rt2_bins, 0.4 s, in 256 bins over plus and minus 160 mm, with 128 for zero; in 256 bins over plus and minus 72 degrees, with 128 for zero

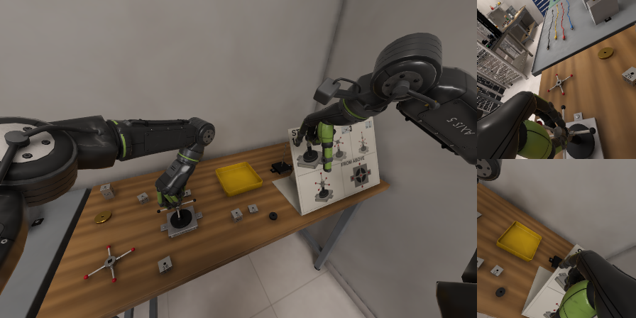R 395 -296 1124, 0 0 -100, 100 0 0, 72, tips 15 -12 123, 15 105 124, 6 44 74, -10 41 67, -22 39 59. L 485 64 964, 0 0 -100, 50 -87 0, 9, tips 16 -35 124, 24 -58 125, 6 -59 125, -10 -43 56, -22 -42 51. Base. Camera 110 -26 1342, 80 -22 -56, -27 -96 0

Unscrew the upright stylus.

0 127 128 128 128 128 128 64 128 128 128 128 128 128 128 128 128 128 128 128 128 128 128 127 128 129 128 128 126 204 128 141 131 129 119 130 128 119 130 128 128 128 128 128 128 128 128 128
